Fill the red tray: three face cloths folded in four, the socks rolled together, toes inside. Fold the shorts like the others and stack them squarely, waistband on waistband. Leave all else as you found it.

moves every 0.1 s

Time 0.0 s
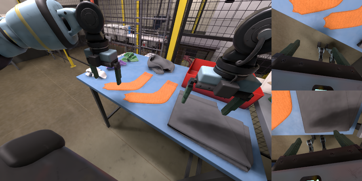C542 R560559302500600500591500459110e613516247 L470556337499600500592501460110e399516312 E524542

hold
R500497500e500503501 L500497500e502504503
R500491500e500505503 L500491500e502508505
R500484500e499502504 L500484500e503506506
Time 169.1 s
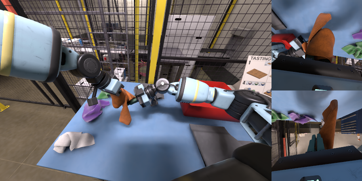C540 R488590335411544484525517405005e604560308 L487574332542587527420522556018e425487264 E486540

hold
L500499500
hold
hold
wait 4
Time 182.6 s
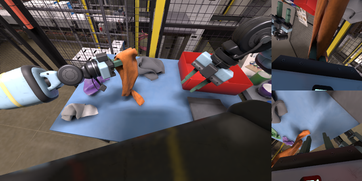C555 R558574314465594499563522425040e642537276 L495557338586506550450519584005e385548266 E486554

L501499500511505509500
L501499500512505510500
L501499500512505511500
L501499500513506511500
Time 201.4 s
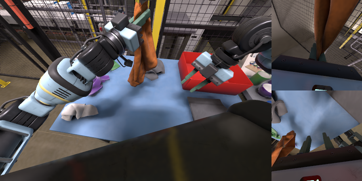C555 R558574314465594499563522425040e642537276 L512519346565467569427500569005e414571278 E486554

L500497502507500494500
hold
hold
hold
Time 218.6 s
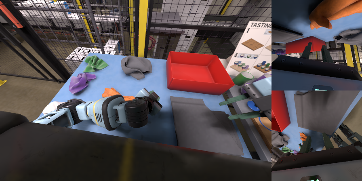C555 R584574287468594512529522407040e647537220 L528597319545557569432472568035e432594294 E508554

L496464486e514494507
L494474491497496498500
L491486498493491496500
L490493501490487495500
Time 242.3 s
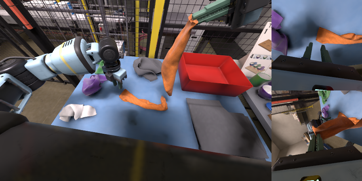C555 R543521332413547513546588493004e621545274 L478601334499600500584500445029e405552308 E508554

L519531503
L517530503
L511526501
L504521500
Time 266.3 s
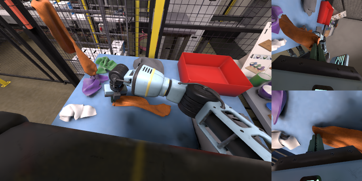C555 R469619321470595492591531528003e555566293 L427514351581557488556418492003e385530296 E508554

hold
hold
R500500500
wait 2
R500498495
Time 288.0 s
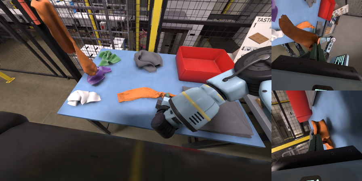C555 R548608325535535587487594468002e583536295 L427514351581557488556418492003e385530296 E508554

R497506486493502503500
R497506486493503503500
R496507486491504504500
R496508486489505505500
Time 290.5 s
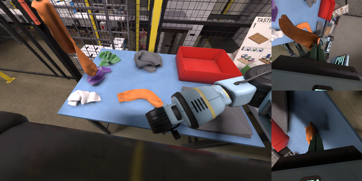C555 R543619301538583542444556439002e593546292 L427515351581557488556418492003e385530296 E508554

R500503499499500501500
R500501500
hold
hold
R500500500500500500510
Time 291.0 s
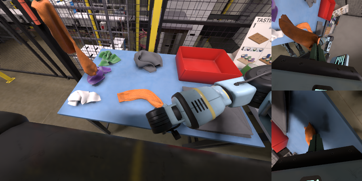C555 R543619301538583541444556439002e593546292 L427515351581557488556418492003e385530296 E508554

R500499499500500500508
hold
hold
R499499500
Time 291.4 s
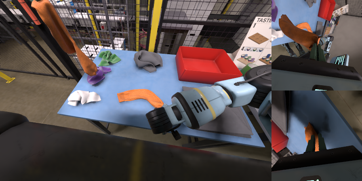C555 R543619301538583541444556439012e593546292 L427515351581557488556418492003e385530296 E508554

R499498499500500500503
R497494496
R496489493e492488504
R495487491e491484505
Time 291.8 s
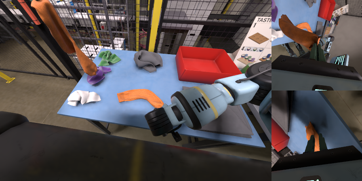C555 R541615299538583541444556439015e591543293 L427514351581557488556418492003e385530296 E508554

R495487492500499500500e492483504
R500489497498493500500e502483499
R505493502496487500504e514483495
R508495505495485500500
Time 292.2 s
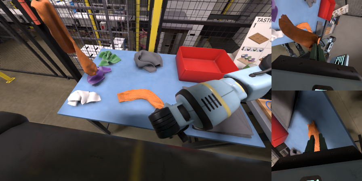C555 R542611298532585543453553430019e592536292 L427514351581557488556418492003e385530296 E508554

R508494505495484500504
R507493505495484500500
R507494504495485500500
R508495505495485500500
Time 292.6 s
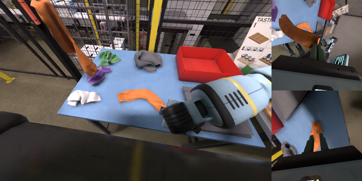C555 R545608300522588542471547417020e602530288 L427514351581557488556418492003e385530296 E508554

R508495505495484500500
R507494504495484500503
R507494504495485500500
R508494505495485500500e519486484
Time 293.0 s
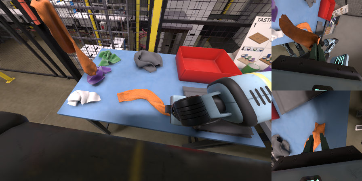C555 R549606302512591540492541409023e611525281 L427514351581557488556418492003e385530296 E508554

R508494505495484500500
R507494505495484500500
R507494504495485501503
R508494505495485501500
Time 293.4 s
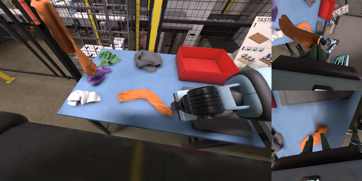C555 R552603304503594534514534407026e619521274 L427514351581557488556418492003e385530296 E508554

R508494505495484500500
R507494505495484500500
R507494504495485500500e508491488
R508494504495485500500
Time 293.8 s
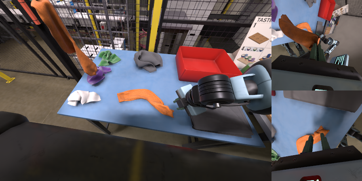C555 R555601306495596527536527411026e624518268 L427514351581557488556418491003e385530296 E508554

R507494505495484500503
R508495505495484500500
R507494505495484500500
R507494504495484500500
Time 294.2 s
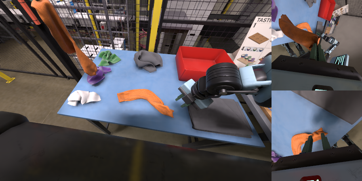C555 R559598308490598517557520420029e627517264 L427515351581557488556418492003e385530296 E508554

R507495504496485500500
R504497503497491500500
hold
R500500500
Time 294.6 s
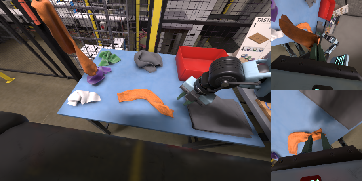C555 R560597309488598513565517426029e628517263 L427515351581557488556418492003e385530296 E508554

hold
L503500500
L519501500
L536502499500499499500
L544502499500498499500
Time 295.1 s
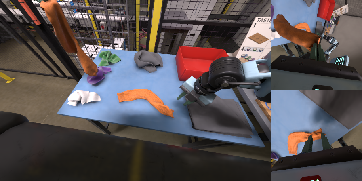C555 R560597309488598513565517426029e628517263 L436515351581557489556418492003e386532297 E508554

L544501499
L544502499499499498500
L544502499499498498500e508505506
L544502499e510502507
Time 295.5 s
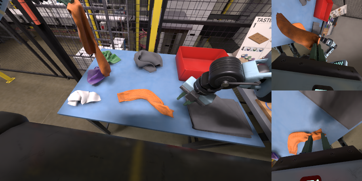C555 R560597309488598513565517426029e628517263 L455516351583556490555417494003e390535300 E508554

L544501499500499499500
L545502499500498499500
L544502499500498499500
L544502499
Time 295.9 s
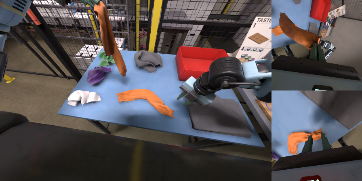C555 R560597309488598513565517426029e628517263 L475517350583555492555416495003e397536305 E508554

L544502499500499499500
L544502499500498498500e519499510
L544503499e519498509
L544502499500498499500
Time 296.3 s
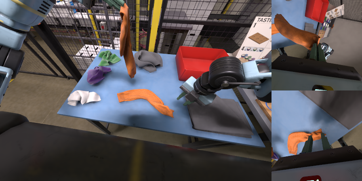C555 R560597309488598513565517426029e628517263 L495518350584554493553416496003e406535309 E508554

L544501499500498499500
L544502499
L544502499500499499500
L544502499500498499500
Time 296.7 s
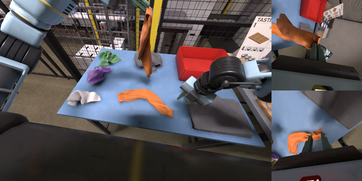C555 R560597309488598513565517426029e628517263 L514519350585553495553415497003e418534314 E508554

L544502499500498499500
L544502499500498498500e527494504
L544502499
L543502499500498499500
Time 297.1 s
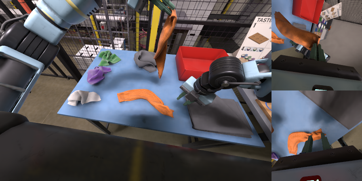C555 R560597309488598513565517426029e628517263 L534520349586551497551414498003e432532316 E508554

L544503499500498499500
L544502499500498499500
L541503499500498499500
L525508500
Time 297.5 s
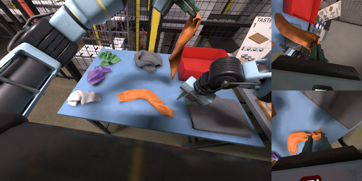C555 R560597309488598513565517426029e628517263 L553521349586550499550414500003e447530315 E508554

L508513500
L500516501
L500516500
L501517500
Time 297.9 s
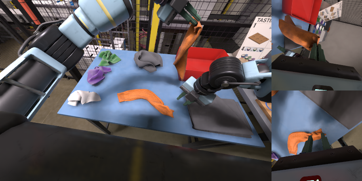C555 R560597309488598513565517426029e628517263 L555528349587550499550413500003e448534316 E508554

L500516500e495507501
L494513502500501500500
L487512504500502500500
R500500500 L483511504500502500500
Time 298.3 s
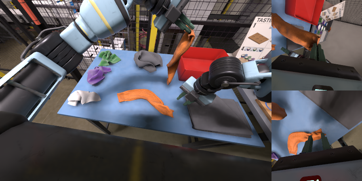C555 R560597309488598513565517426029e628517263 L553534350586550498550414499003e444538316 E508554

L484511504500502500500
L484511505500503500500
L484511504499503500500
L484511505499502500500
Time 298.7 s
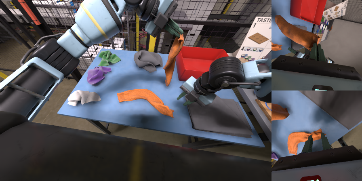C555 R560597309488598513565517426029e628517263 L545539352586550495550414497003e439543316 E508554

L484512505500502500500
L483513504501502500500
L482514505
L481516505501500500500
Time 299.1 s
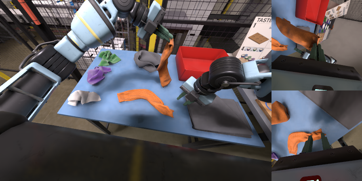C555 R560597309488598513565517426029e628517263 L538545354586550493550414495003e434547316 E508554

L481516505502500500500e481509497
L481516505
L482515505501501500500
L482515505501501499500
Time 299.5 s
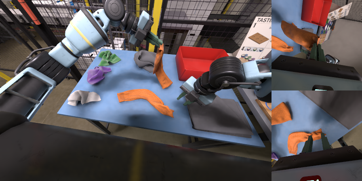C555 R560597309488598513565517426029e628517263 L530551356586550494550414493003e426551314 E508554

L481516506
L481516505502500500500
L481515505
L482516505501501500500
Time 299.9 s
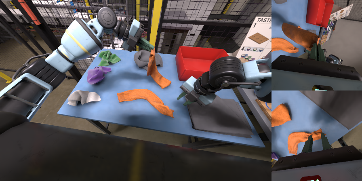C555 R560597309488598513565517426029e628517263 L521558358586550495550414491003e420556312 E508554

L482516505501501500500
L481516505502500500500
L482514505
L489509503
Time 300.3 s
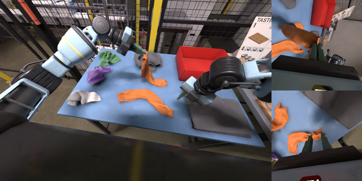C555 R560597309488598513565517426029e628517263 L513565360586550495549414489003e415561309 E508554

hold
hold
hold
hold
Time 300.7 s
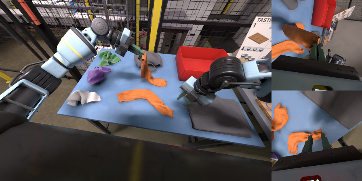C555 R560597309488598513565517426029e628517263 L512566360586550495549414489003e414561309 E508554

hold
hold
hold
hold
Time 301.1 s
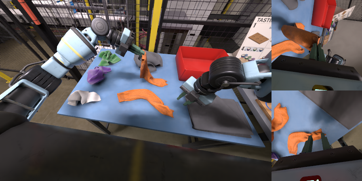C555 R560597309488598513565517426029e628517263 L512566360586550495549414489003e415561309 E508554

hold
hold
hold
hold
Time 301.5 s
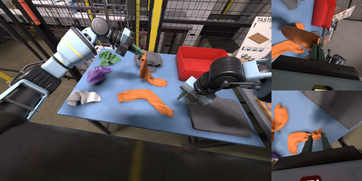C555 R560597309488598513565517426029e628517263 L512566360586550495549414489003e415561309 E508554

hold
hold
hold
R499501506499507499500
R499501512498515499500e489494511
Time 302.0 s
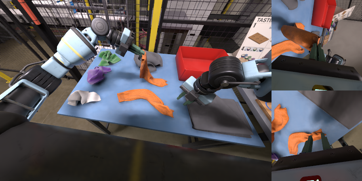C555 R560597310489599513562517423029e627517264 L512566360586550495549414489003e415561309 E508554

R498501515497518500500
R498501515497518500500
R498502514498517500500
R498501514498517499500
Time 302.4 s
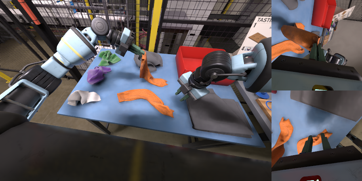C555 R559598316493599511539513409029e622516269 L512566360586550495549414489003e415561309 E508554

R499501514497518499500
R498501514497518500500
R498502514498517500500
R499501514498517500500
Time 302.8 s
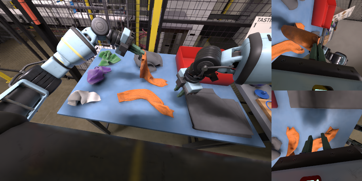C555 R559598323496600508513509401029e618516274 L512566360586550495549414489003e415561309 E508554

R498501514498517500500e487497510
R498501515497517499500 Le499497500
R498501515497517499500
R498501514498518500500
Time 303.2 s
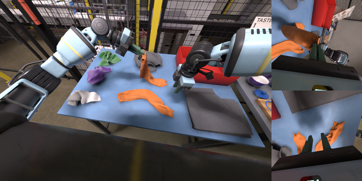C555 R558599329499600505487505401029e612516279 L512566360586550495549414489003e414560309 E508554

R499502513498518500500
R499501514498517500500
R498501514497517499500
R498501514497518499500
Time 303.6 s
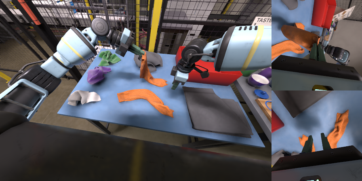C555 R557600335500600501460501408029e607517282 L512566360586550495549414489003e414560309 E508554

R497503513499517500500
R497505512500516500500
R497505511500517500500
R497505510500517500500
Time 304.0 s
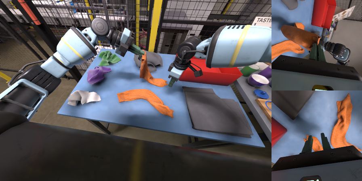C555 R556601341500600500438500422029e602519286 L512566360586550495549414489003e414560309 E508554

R497505510500516500500
R497505511500516500500
R497505511500517500500
R497505511501517500500
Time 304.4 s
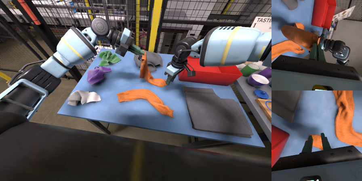C555 R555604345500600499420499440029e598521288 L512566360586550495549414489003e414560309 E508554

R496505511501517500500
R496505511500517500500
R497505511500517500500e486502507
R497505511500516500500e488502505
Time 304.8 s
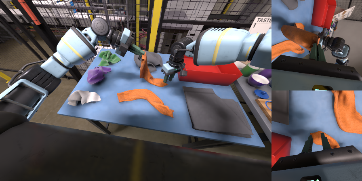C555 R553606350500600500407500463029e593523291 L512566360586550495549414489003e414560309 E508554

R497505511500516500500
R497505511500517500500
R497504511500517500500
R496506510500516500500
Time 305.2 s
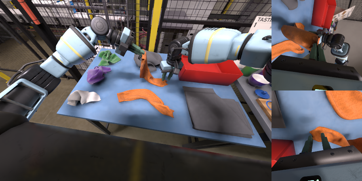C555 R552607355500600499401500488029e588525293 L512565360586550495549414489003e414560309 E508554

R497505511500517499500
R497505510500516499500
R498503506500509500500
hold
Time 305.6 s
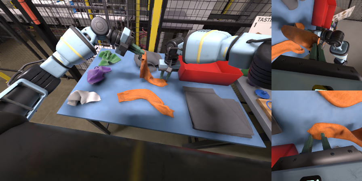C555 R550609359500600499400500509029e584528294 L512565360586550495549414489003e414560309 E508554

hold
R500500500501500500500
hold
hold
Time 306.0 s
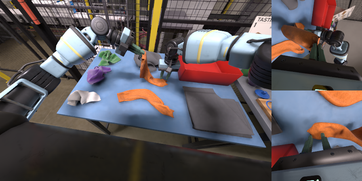C555 R550609359500600500400500509029e584528294 L512565360586550495549414489003e414560309 E508554

hold
hold
R501509502
R502519503
R502523503
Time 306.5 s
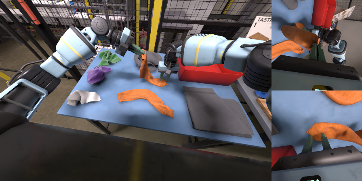C555 R551614360500600500400500509029e583531295 L512565360586550495549414489003e414560309 E508554

R502520504
R501515502
R500510501
R500507501
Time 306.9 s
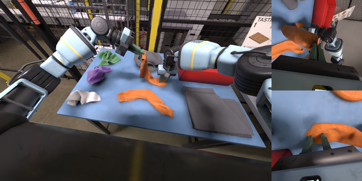C555 R551620360500600500400500509029e582536296 L512565360586550495549414489003e414560309 E508554

R499506500
R500504499
hold
hold
R500504499499500500493
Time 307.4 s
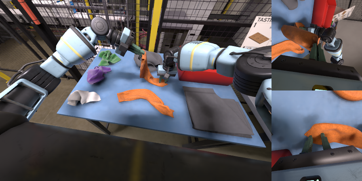C555 R551621361500600501400500509029e581536296 L512565360586550495549414489003e414560309 E508554

hold
hold
R500503500499500501504
hold
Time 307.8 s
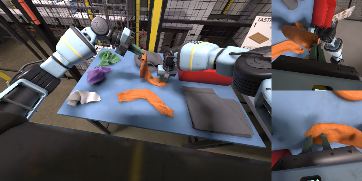C555 R551621361500600500400500509029e581537296 L512565360586550495549414489003e414560309 E508554

R500504499
R500504499500500500510
hold
R501504499500500500490
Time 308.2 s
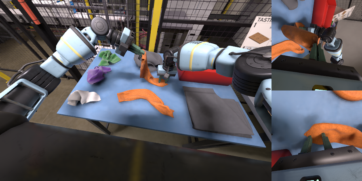C555 R551621361500600500400500509034e581537296 L512565360586550495549414489003e414560309 E508554

hold
R500503499
hold
R499504499499500501492
